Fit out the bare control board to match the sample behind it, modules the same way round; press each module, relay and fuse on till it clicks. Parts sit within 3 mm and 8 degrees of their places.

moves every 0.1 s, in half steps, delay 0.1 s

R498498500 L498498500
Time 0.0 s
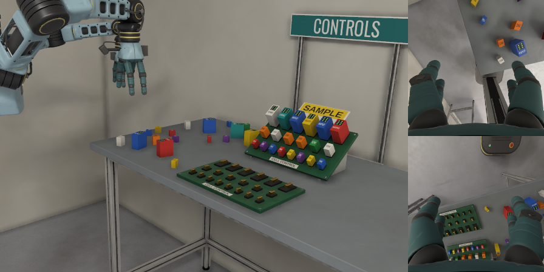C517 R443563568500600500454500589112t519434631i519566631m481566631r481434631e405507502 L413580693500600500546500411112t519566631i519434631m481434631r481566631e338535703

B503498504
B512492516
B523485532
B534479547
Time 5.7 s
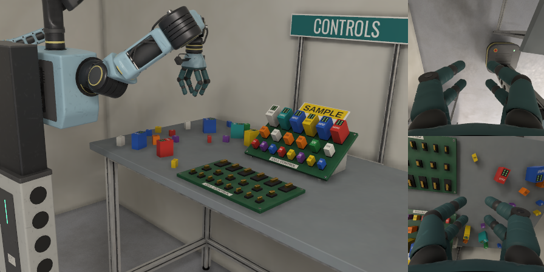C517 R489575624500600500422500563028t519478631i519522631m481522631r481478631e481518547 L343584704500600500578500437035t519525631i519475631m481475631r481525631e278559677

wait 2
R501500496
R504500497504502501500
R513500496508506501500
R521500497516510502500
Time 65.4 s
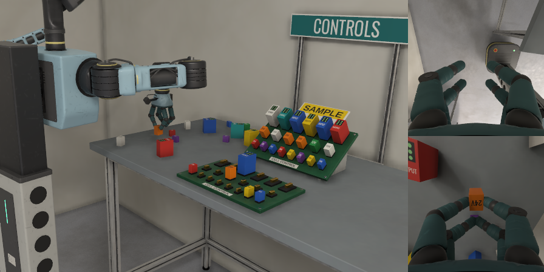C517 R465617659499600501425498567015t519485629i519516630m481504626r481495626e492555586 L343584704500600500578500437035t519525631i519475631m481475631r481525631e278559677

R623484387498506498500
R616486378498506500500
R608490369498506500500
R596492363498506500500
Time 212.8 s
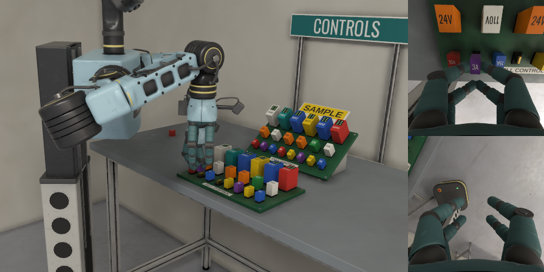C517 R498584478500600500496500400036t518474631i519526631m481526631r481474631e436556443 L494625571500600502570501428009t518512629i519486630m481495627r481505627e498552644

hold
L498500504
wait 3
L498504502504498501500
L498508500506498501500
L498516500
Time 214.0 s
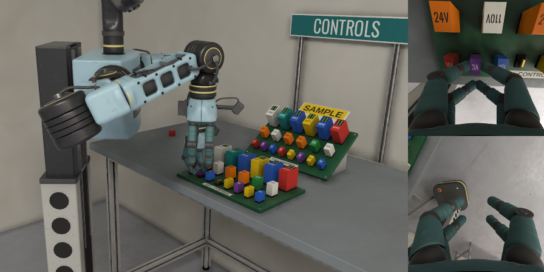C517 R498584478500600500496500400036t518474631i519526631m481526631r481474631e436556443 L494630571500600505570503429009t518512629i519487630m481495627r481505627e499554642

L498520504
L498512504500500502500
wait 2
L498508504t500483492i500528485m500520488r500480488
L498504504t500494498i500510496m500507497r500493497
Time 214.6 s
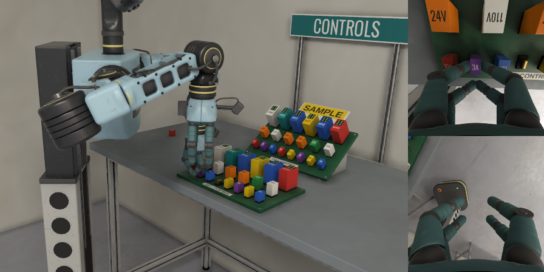C517 R498584478500600500496500400036t518474631i519526631m481526631r481474631e436556443 L495630571500600505570504429010t518512629i519486630m481495627r481505627e499554641

L498502504t500501500i500499500m500499500r500501500
L498498504t500503500i500497500m500497500r500503500
L498482504
L498460504
L500430512
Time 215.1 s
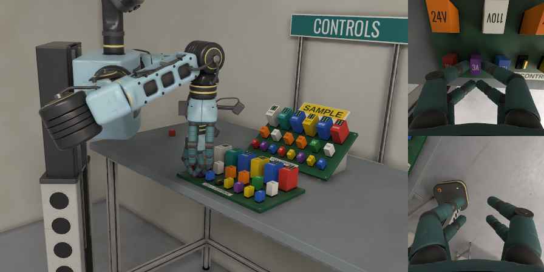C517 R498584478500600500496500400036t518474631i519526631m481526631r481474631e436556443 L495627571499600505570504429016t518515630i519484630m481492628r481508628e499553642

L505410527500502500500t500505500i500496500m500493501r500507501
L516410561500504500500t500505501i500495500m500489502r500510502
L526424596500508502500t500505502i500495501m500489503r500511503
L534452627500510502500t500503501m500491502r500509502e444476622
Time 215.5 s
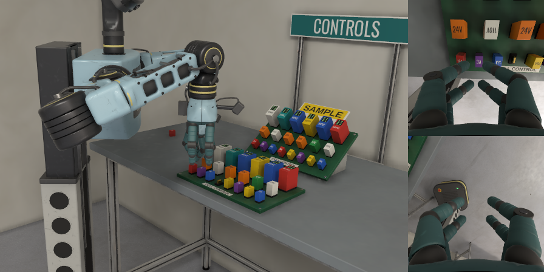C517 R498584478500600500496500400036t518474631i519526631m481526631r481474631e436556443 L496614577500600504569503428023t518519630i519480630m481485629r481515629e495546653

L536476646500512502500m500494502
L532492655500514500500t500501500
L526500659500516500500t500501500r500502501
L516502661500516500500
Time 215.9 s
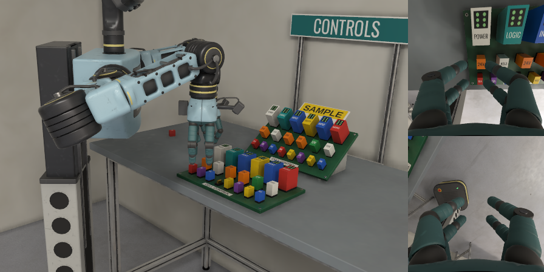C517 R498584478500600500496500400036t518474631i519526631m481526631r481474631e435556443 L504610604500600503563502422028t518522631i519478631m481478631r481522631e481546675

L505506662500514500500
L493508662500514500500
L481510661502514500500
L465512659502514500500
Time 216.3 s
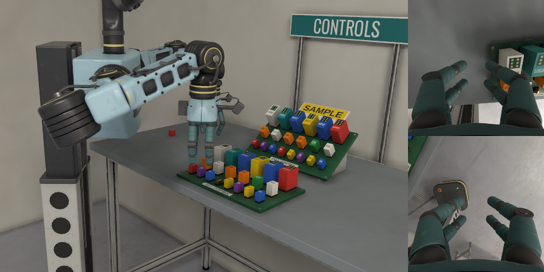C517 R498584478500600500496500400036t518474631i519526631m481526631r481474631e435556443 L505611628500600501557501418028t518522631i519478631m481478631r481523631e459551692

L452514655502514500500
L438516651500514500500
L427516646502514502500
L414518638502516502500e338538487
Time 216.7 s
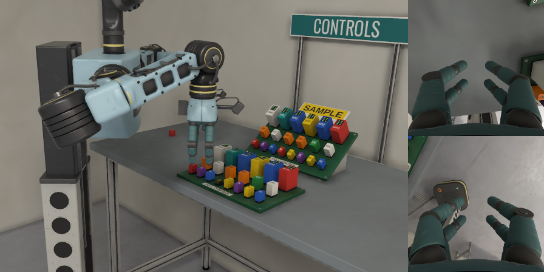C517 R498584478500600500496500400036t518474631i519526631m481526631r481474631e436556443 L496614658500600500549500413028t518522631i519478631m481478631r481523631e431557698

L405518631502516500500
L396520622500514500500
L390522617500514500500
L387524609500512502500e373518435
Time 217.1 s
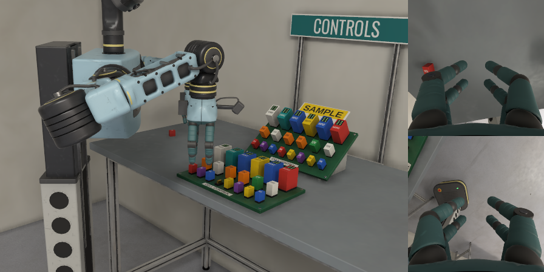C517 R498584478500600500496500400036t518474631i519526631m481526631r481474631e436556443 L482616677501600500542499409028t518522631i519478631m481478631r481523631e403563692

L388528601502510502500e392516432
L403536582502508502500
L423542565
L450542544
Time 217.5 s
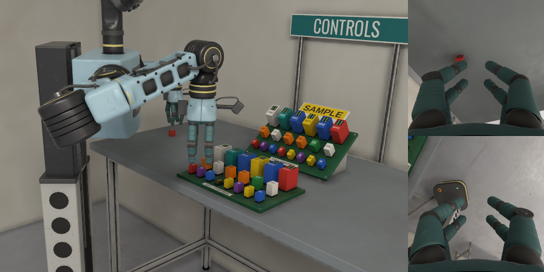C517 R498584478500600500496500400036t518474631i519526631m481526631r481474631e436556443 L463622695501600499536499407028t518522631i519478631m481478631r481523631e388564682

L471538524
L487526510
hold
hold
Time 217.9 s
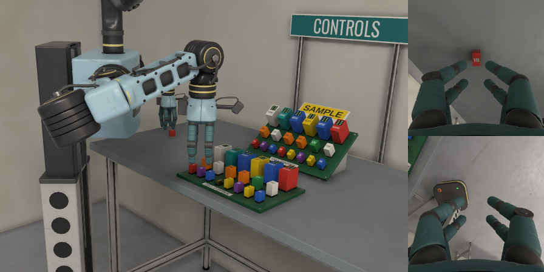C517 R498584478500600500496500400036t518474631i519526631m481526631r481474631e436556443 L459627698500600500536500407028t518522631i519478631m481478631r481523631e386564680

hold
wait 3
L500500498
hold
hold
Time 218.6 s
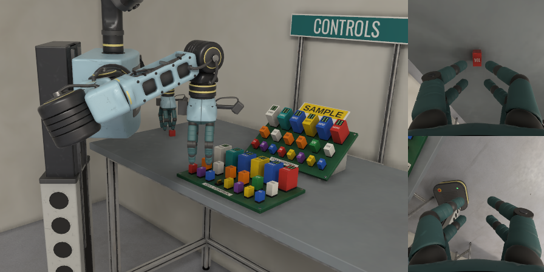C517 R498584478500600500496500400036t518474631i519526631m481526631r481474631e436556443 L459628698500600500536500407028t518522631i519478631m481478631r481523631e386564680

hold
L502514500500498500500e500510500
L502530498500494500500
L502534498
L500528498t500495500i500506500m500506500r500494500
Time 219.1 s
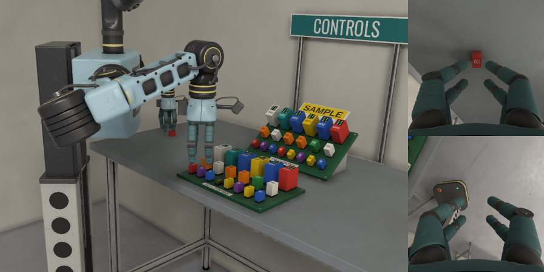C517 R498584478500600500496500400036t518474631i519526631m481526631r481474631e436556443 L460631698500600500537500407028t518522631i519478631m481478631r481523631e386565680

L500516500i500504500m500504500r500495500
L500510500t500493498i500512496m500512496r500488496
Lt500496500i500505500m500504500r500495500
Lt500496500i500504500m500504500r500496500
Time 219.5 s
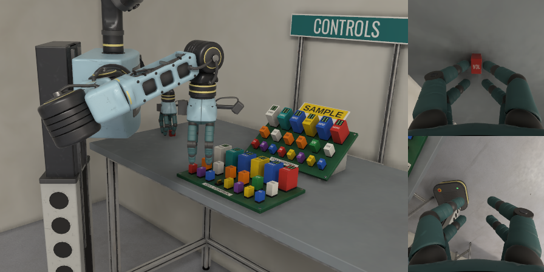C517 R498584478500600500496500400036t518474631i519526631m481526631r481474631e436556443 L460634698500600500538500408015t518516630i519485630m481485630r481515630e387565681

Lt500503501i500497501r500499501
Lm500503501r500497501
Lt500492497i500513495m500512495r500488495
Lt500480491i500528486m500525486r500475486
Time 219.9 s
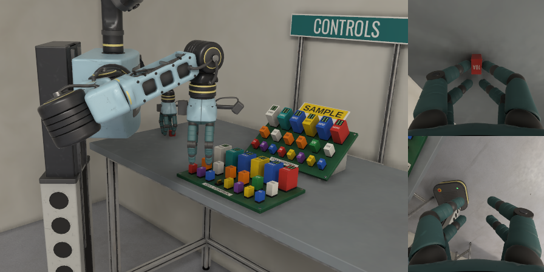C517 R498584478500600500496500400036t518474631i519526631m481526631r481474631e436556443 L460634698500600500538500408018t518518631i519484631m481488631r481512631e387565681

Lt500474487i500536477m500532478r500468477
Lm500526481r500473481
L498498500m500526482
L500494500
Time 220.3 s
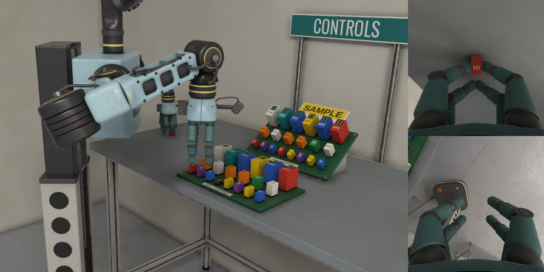C517 R498584478500600500496500400036t518474631i519526631m481526631r481474631e436556443 L460634698500600500538500408010t518513629i519488630m481495627r481505627e387565681

L500478498
L505462493
L526448469e511502509
L550440442500498500500e531502526
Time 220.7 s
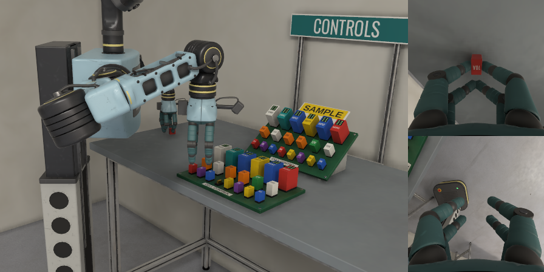C517 R498584478500600500496500400036t518474631i519526631m481526631r481474631e436556443 L460630697500600500538500408010t518513629i519488630m481495627r481505627e387564681

L578442411500494500500e561502546
L592452393500492500500e591496560
L602460378498490500500e618490568
L601466372498488500500
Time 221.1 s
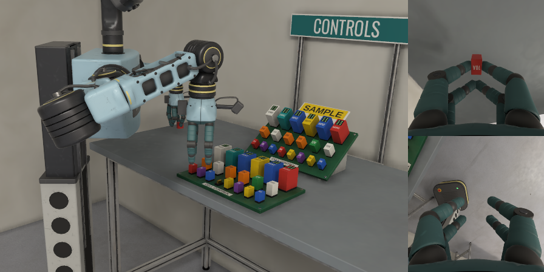C517 R498584478500600500496500400036t518474631i519526631m481526631r481474631e436556443 L476620679500600501542501409010t518513629i519488630m481495627r481505627e400564690

L596468365498486500500
L591470360498486500500
L585472356498488498500
L578474351498488498500
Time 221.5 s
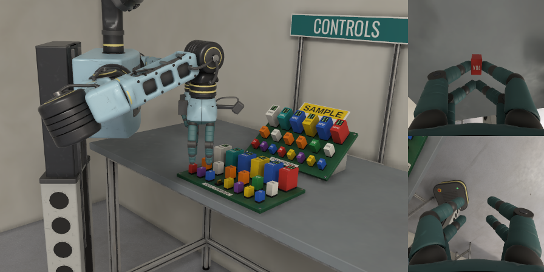C517 R498584478500600500496500400036t518474631i519526631m481526631r481474631e436556443 L492614656499600501549501413010t518513629i519488630m481495627r481505627e429558698

L570476348498488498500
L563478343496486498500e677448454
L555480340496486498500e668448435
L545482336496486498500
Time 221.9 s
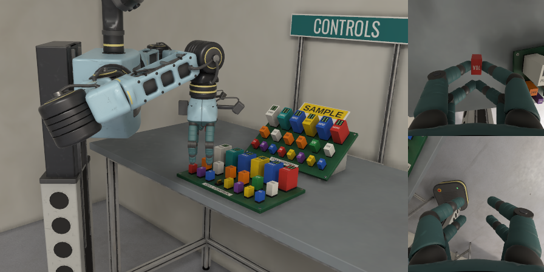C517 R498584478500600500496500400036t518474631i519526631m481526631r481474631e436556443 L503610629500600501555501417010t518513629i519488630m481495627r481505627e460549691

L537484335498488500500
L530488332498488500500
L522490331496488498500e615478372
L514494330496486498500e598482363
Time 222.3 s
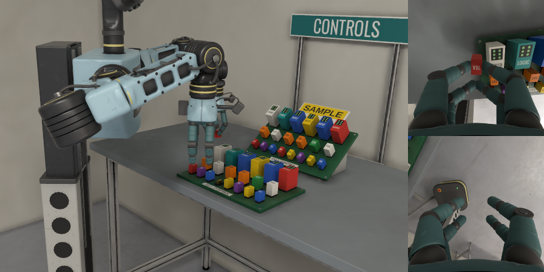C517 R498584478500600500496500400036t518474631i519526631m481526631r481474631e436556443 L509608601499600502561502421010t518513629i519488630m481495627r481505627e484544671

L506496329496486498500e583488355
L499502333496488498500e568498349
L494520340496490498500e551510353
L492542356496490498500e536522363
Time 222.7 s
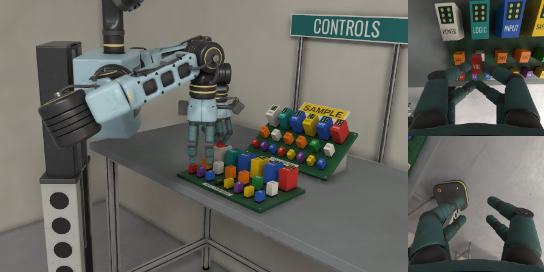C517 R498584478500600500496500400036t518474631i519526631m481526631r481474631e436556443 L509608575500600502566501425009t518513629i519488630m481495627r481505627e497542646

L494566392t500478489i500535477
L495580429
L496574465
L498558488
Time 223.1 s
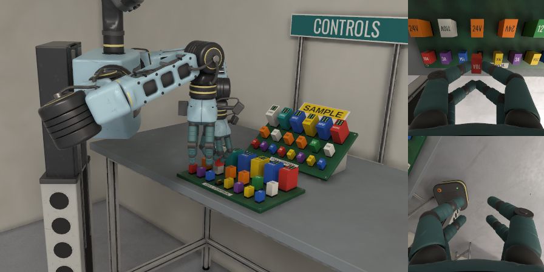C517 R498584478500600500496500400036t518474631i519526631m481526631r481474631e436556443 L508619557500600501569501427009t518513629i519488630m481495627r481505627e500548630

L500534498
L500516500
hold
hold
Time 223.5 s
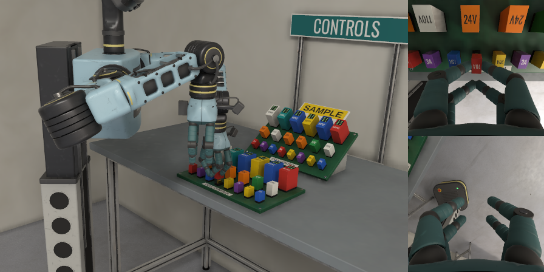C517 R498584478500600500496500400036t518474631i519526631m481526631r481474631e436556443 L508625556500600500569500428009t518513629i519488630m481495627r481505627e500551629

hold
L498500504
hold
L498500504500498500500
L498500502504496501500
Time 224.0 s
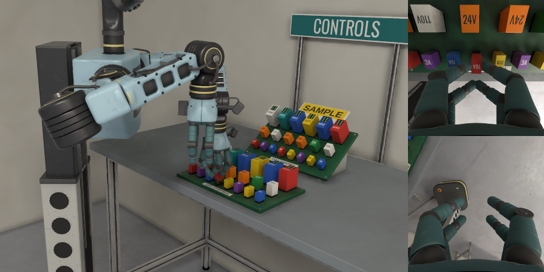C517 R498584478500600500496500400036t518474631i519526631m481526631r481474631e436556443 L508625556500600500569500428009t518513629i519488630m481495627r481505627e500551630

L498502502504496499500
L498504502
L498510502
L498516502
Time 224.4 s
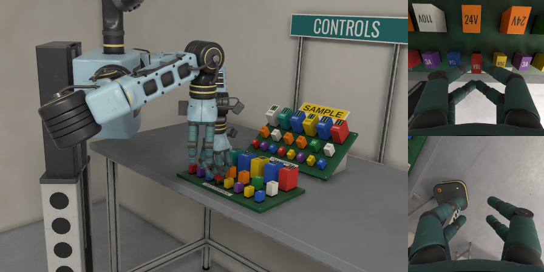C517 R498584478500600500496500400036t518474631i519526631m481526631r481474631e436556443 L508626556501600502570501429009t518513629i519488630m481495627r481505627e500551629

L498522502
L498528504
L498528504
hold
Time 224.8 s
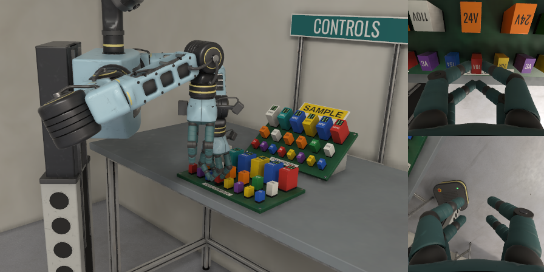C517 R498584478500600500496500400036t518474631i519526631m481526631r481474631e436556443 L508629556502600502570501429009t518513629i519488630m481495627r481505627e500552628

L498514502500500502500
L498512504
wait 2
L498508504t500488495i500519491m500514492r500486492
L498504504t500501500i500501500m500501500r500501500
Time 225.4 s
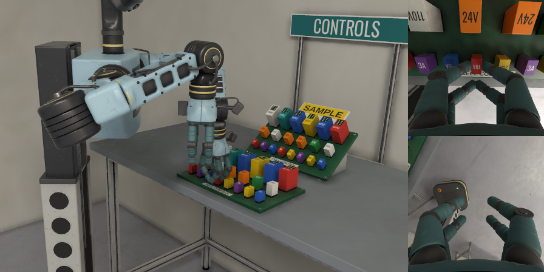C517 R498584478500600500496500400036t518474631i519526631m481526631r481474631e436556443 L508629556502600503570501429010t518514629i519488630m481495627r481505628e500552628

L498502502t500502500i500498500m500498500r500502500
L498498502t500502500i500498500m500498500r500502500
L498484502
L498464502
L498434502
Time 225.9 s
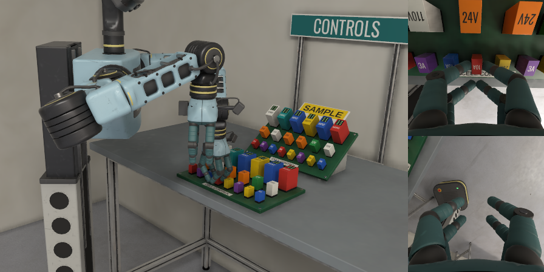C517 R498584478500600500496500400036t518474631i519526631m481526631r481474631e436556443 L509628556501600502570501429015t518517630i519485630m481492628r481508628e500551628

L498404502t500505500i500494500m500491501r500508501
L498376504498500502500t500519502i500481501m500476503r500524503
L498360504t500531502i500469501m500464503r500536503
L497358506498500502500t500538501i500461501m500457502r500543502
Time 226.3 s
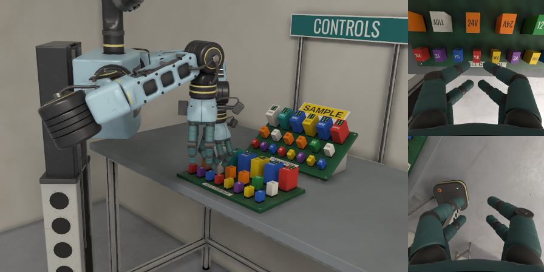C517 R498584478500600500496500400036t518474631i519526631m481526631r481474631e436556443 L509608556501600501571500429047t518533632i519471631m481474631r481526631e499543631

L495364507498500502500t500532500i500464500m500461501r500539501
L492386513t500520499i500475499m500473499r500527499
L490412519
L487446525500500502500
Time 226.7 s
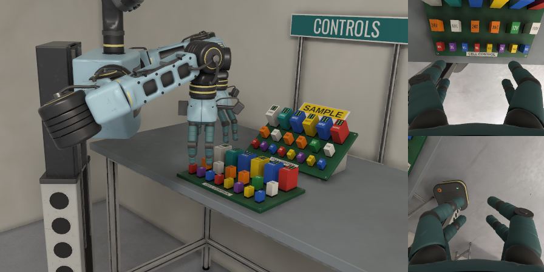C517 R498584478500600500496500400036t518474631i519526631m481526631r481474631e436556443 L508588558500600500571500429112t518565631i519436631m481436632r481564632e497535634

L487472526
L490490519
L495496511
hold
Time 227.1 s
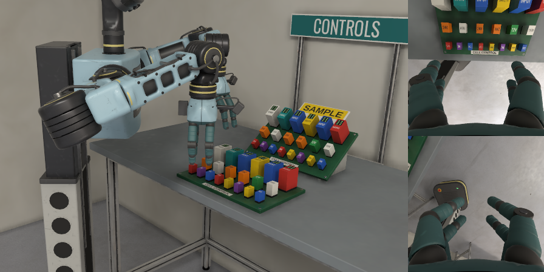C517 R498584478500600500496500400036t518474631i519526631m481526631r481474631e436556443 L506584561500600499571500429112t518566631i519434631m481434631r481565631e496533637

hold
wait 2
L496500503
hold
hold
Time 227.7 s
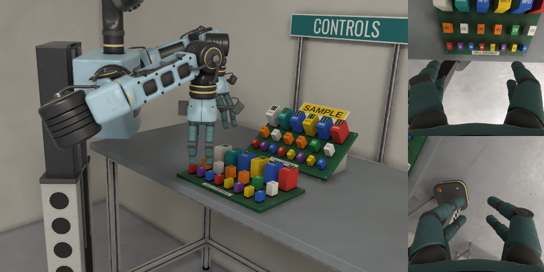C517 R498584478500600500496500400036t518474631i519526631m481526631r481474631e436556443 L506584561499600500571500429112t518566631i519434631m481434631r481566631e496533637

hold
hold
hold
hold
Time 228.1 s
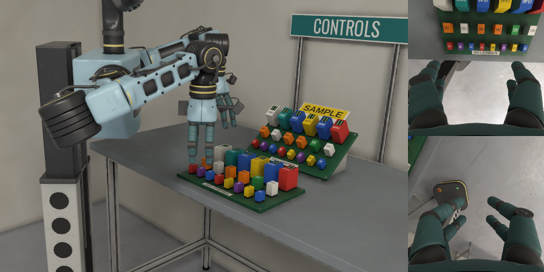C517 R498584478500600500496500400036t518474631i519526631m481526631r481474631e436556443 L506584561499600500571500429112t518566631i519434631m481434631r481566631e496533637

hold
hold
hold
hold
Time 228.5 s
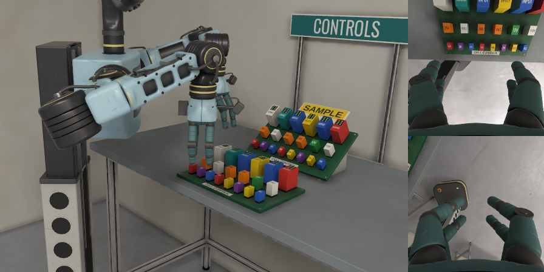C517 R498584478500600500496500400036t518474631i519526631m481526631r481474631e436556443 L506584561499600500571500429112t518566631i519434631m481434631r481566631e496533637

done
